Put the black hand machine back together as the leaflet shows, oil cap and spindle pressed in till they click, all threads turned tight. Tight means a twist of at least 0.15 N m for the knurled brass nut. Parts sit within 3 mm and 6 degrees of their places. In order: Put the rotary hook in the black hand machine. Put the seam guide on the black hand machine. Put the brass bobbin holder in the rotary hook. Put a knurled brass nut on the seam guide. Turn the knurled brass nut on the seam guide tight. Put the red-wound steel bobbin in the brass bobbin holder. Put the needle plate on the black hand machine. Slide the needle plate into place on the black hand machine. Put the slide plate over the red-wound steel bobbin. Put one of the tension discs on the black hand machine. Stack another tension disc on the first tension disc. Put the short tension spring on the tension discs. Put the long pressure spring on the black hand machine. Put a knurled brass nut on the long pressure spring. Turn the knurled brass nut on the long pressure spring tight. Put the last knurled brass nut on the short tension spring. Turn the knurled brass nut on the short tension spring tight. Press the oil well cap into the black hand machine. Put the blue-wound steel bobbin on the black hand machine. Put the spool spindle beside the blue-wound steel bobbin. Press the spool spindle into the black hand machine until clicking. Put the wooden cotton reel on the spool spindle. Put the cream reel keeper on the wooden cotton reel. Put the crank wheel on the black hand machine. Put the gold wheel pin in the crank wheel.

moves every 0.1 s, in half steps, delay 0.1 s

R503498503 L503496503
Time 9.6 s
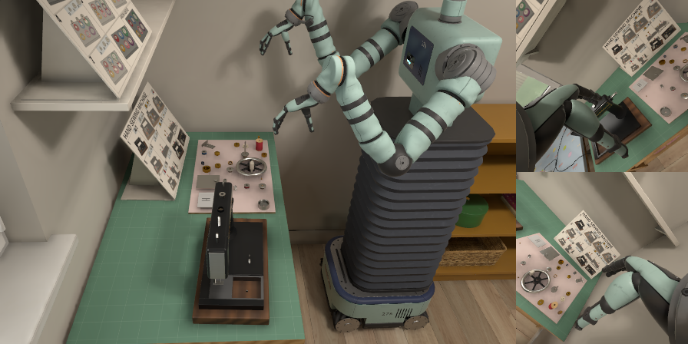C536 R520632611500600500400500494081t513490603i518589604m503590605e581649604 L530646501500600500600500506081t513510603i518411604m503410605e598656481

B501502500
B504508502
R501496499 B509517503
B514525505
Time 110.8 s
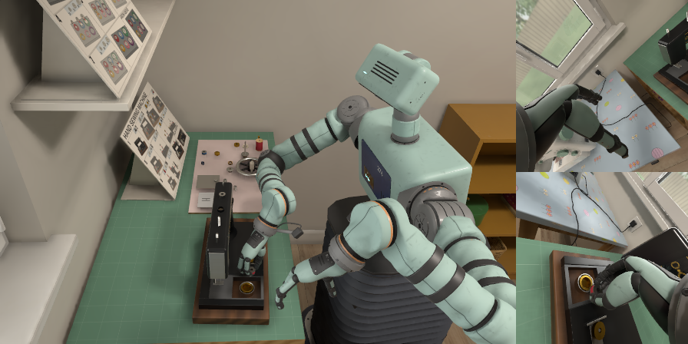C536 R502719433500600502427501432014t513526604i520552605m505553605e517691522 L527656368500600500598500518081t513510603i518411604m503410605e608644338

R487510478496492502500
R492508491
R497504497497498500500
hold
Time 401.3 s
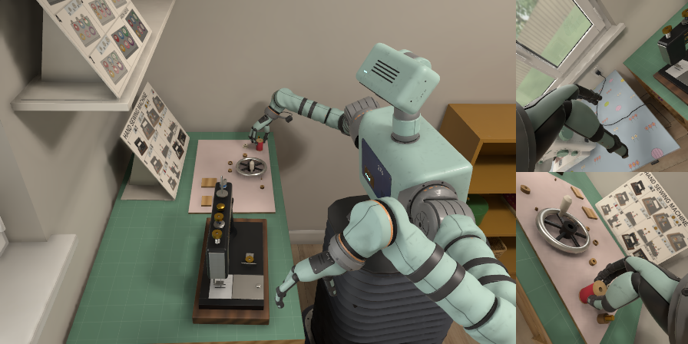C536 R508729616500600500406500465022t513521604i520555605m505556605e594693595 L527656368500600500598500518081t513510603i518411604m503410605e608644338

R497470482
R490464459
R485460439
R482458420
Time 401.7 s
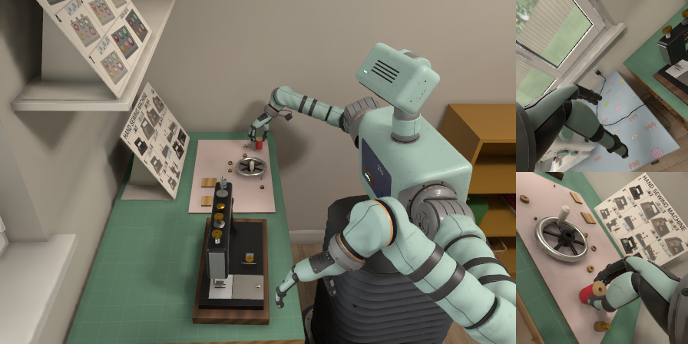C536 R507725611500600500406500465022t513520605i520554606m505556605e595691596 L527656368500600500598500518081t513510603i518411604m503410605e608644338

R479458409500498500500t501513497e491490508
R477458405e479490508
R476456404e474486512
R476454404497498500500t500512497e467480513
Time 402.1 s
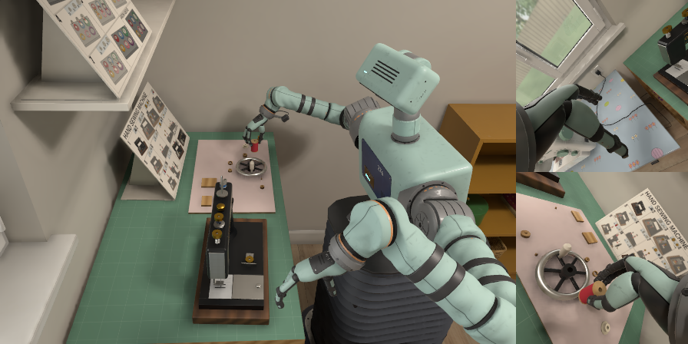C536 R502716592500600501406501465022t513520605i520554606m505556605e593689598 L527656368500600500598500518081t513510603i518411604m503410605e608644338

R477452405e457474515
R479450406499498501500e450470514
R480450408t500511497m500494498e443466513
R480448408499498501500i499495498e436458512
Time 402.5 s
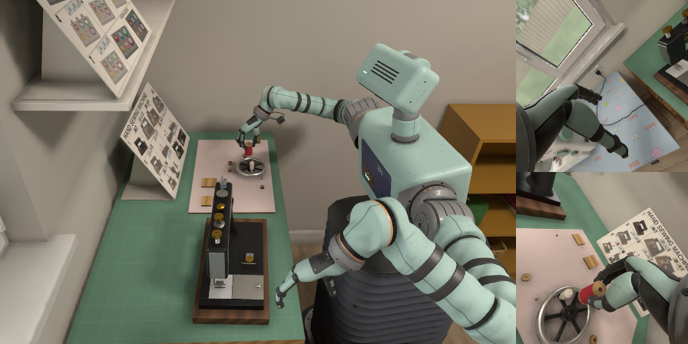C536 R497706572500600501407500464022t513520605i520554606m505556605e585683601 L527656368500600500598500518081t513510603i518411604m503410605e608644338

R480446408497496500500e428450509
R480442411t501512497e422442503
R483442410t501515496i499494498m499493497e419436498
R483442410499498501500t501516496i499493498m499492497e416428492
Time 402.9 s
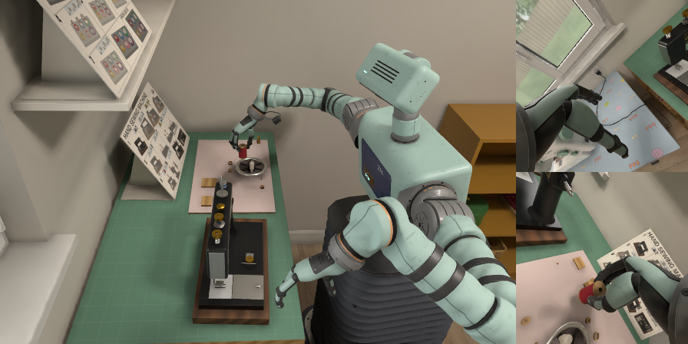C536 R492695551500600500407501462022t513520604i520554605m506556605e569671603 L527655368500600500598500518081t513510603i518411604m503410605e608644338

R483438410t501517495e415428484
R485436414497498500500e415440470
R488434414m500491497e413458460
R489436413499498501500e406478449
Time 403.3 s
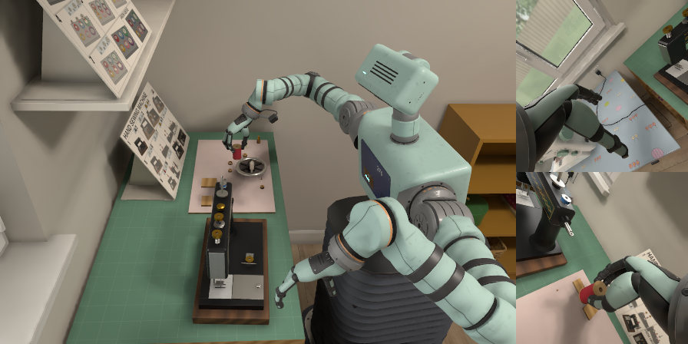C536 R488683532501600501408501461021t513521604i521554605m505556605e551656600 L527656368500600500598500518081t513510603i518411604m503410605e608644338

R488438411e404490439
R489438410497498500500e408488432
R490440408497496500500
R493440408
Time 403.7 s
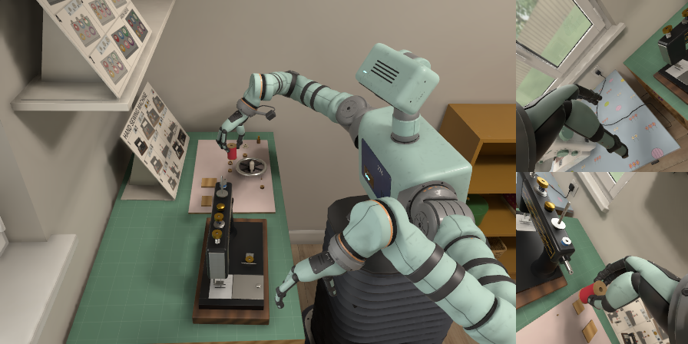C536 R485670513501600500408501461021t513521604i521554605m505556605e531652588 L527656368500600500598500518081t513510603i518411604m503410605e608644338

R495442410
R496448411499498501500t500515496
R495454412e449476412
R497462419499498501500
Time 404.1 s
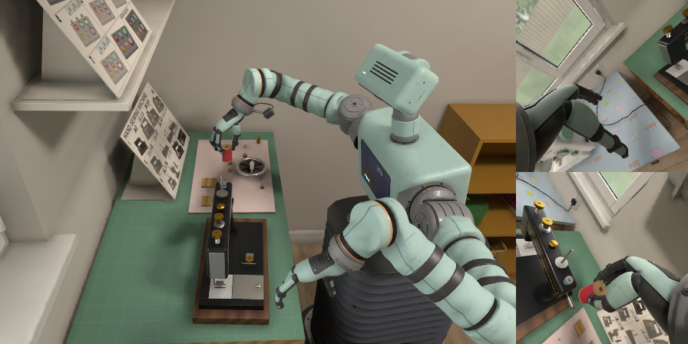C536 R483659492501600501409501459021t513521604i521554605m505556605e515644570 L527656368500600500598500518081t513510603i518411604m503410605e608644338

R497472431
R498480445
R499488456
R500496470t500512497i499495499m500492497
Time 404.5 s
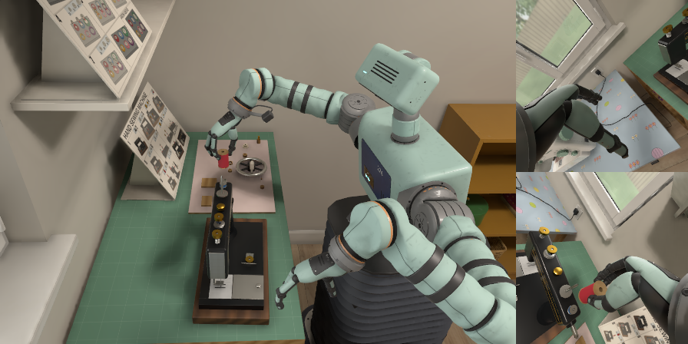C536 R481653476500600501409501458021t513521604i521554605m505556605e509639554 L527656368500600500598500518081t513510603i518411604m503410605e608644338

R502500483t500510498i499496499m501493498
R502500494
hold
Rm500494498
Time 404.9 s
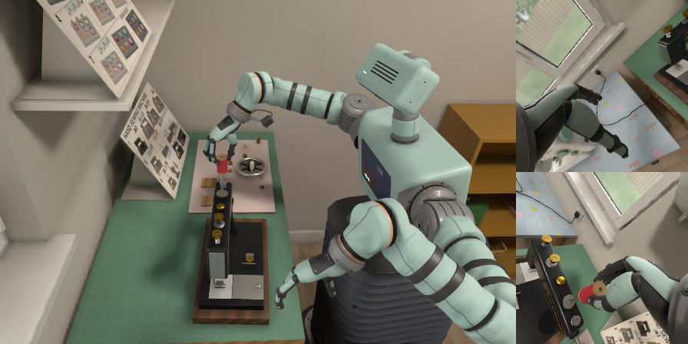C536 R481653471500600501409500458022t513521604i521554605m505556606e507638550 L527656368500600500598500518081t513510603i518411604m503410605e608644338

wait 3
R502496504t500510498
hold
R502498504
R502498504
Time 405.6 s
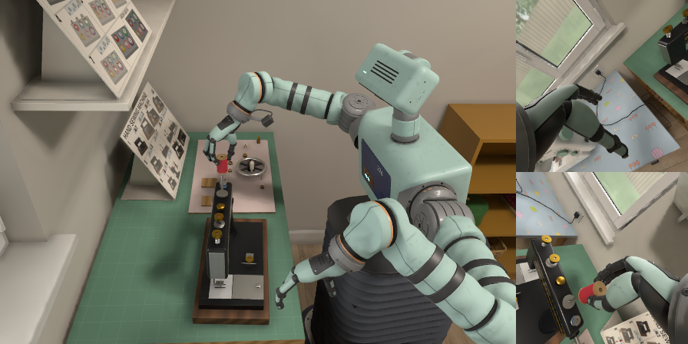C536 R481653472500600500409500458022t513520605i520554605m506556606e507638550 L527656368500600500598500518081t513510603i518411604m503410605e608644338

hold
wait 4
R500506500
R500516497
R500514500
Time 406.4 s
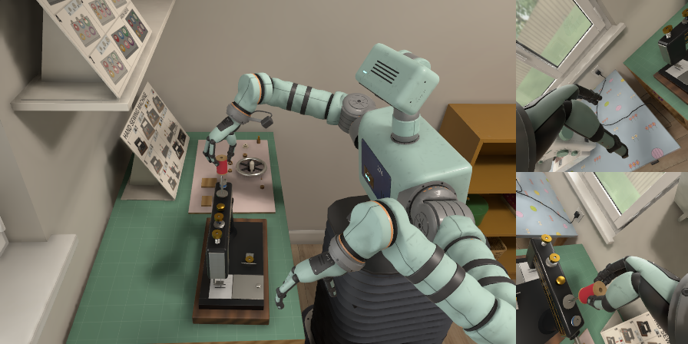C536 R481654471500600500409500458022t513520605i520554605m506556606e507639550 L527656368500600500598500518081t513510603i518411604m503410605e608644338

R501508501
hold
hold
hold
R500500503
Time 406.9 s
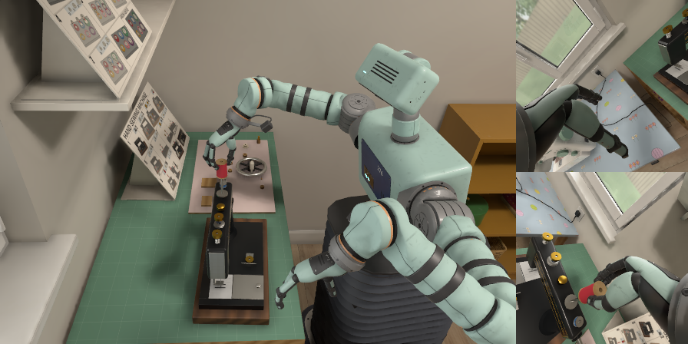C536 R481656471500600500409500458022t513520605i520554605m506556606e507641550 L527656368500600500598500518081t513510603i518411604m503410605e608644338

R500502503
R502504504
R503504503e499514499
hold
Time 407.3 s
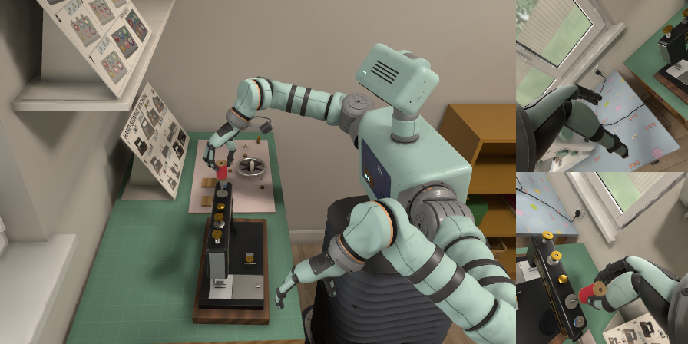C536 R481658471500600500409500458022t513520605i520554605m506556606e507641550 L527656368500600500598500518081t513510603i518411604m503410605e608644338

hold
R503498503500498500500
hold
hold
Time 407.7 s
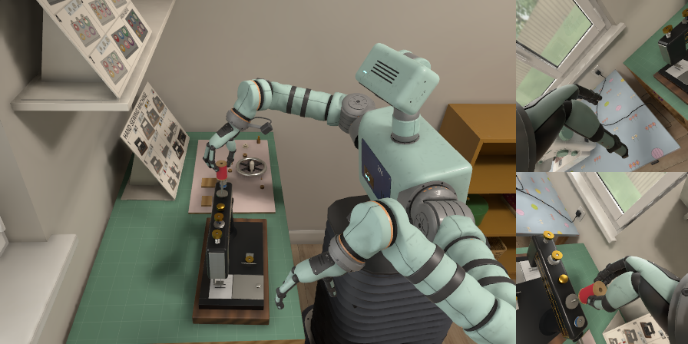C536 R481658471500600500410500457022t513520605i520554605m506556606e507643550 L527656368500600500598500518081t513510603i518411604m503410605e608644338

R500506503
R500514503
R503520503
R503522503
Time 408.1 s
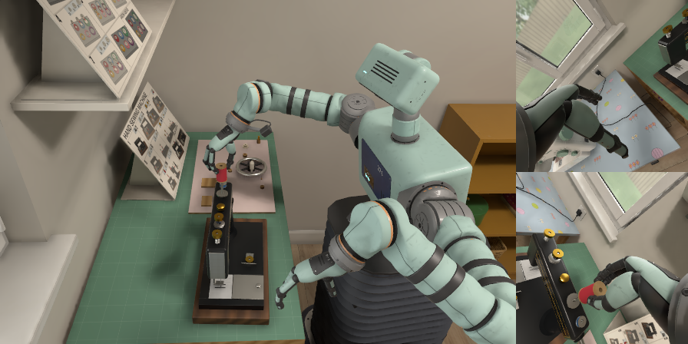C536 R481660471500600500410500457022t513520605i520554605m506556606e507644550 L527656368500600500598500518081t513510603i518411604m503410605e608644338

R503522503
R501522501t501510498i499497499
R501522501
R503522503
